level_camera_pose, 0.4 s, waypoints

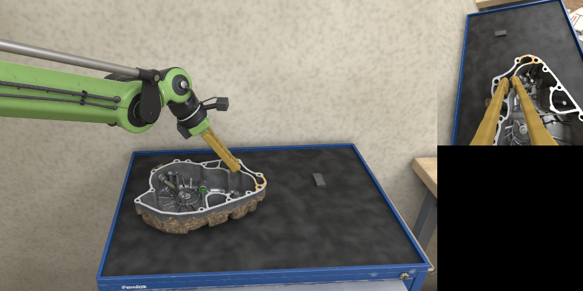R 23 532 727, 53 85 7, 13 0 -99, 6. Camera 630, -1 55 84, 100 2 0
R506633432553585507513500401006

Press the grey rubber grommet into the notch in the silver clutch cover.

R506635432553585507513500401000
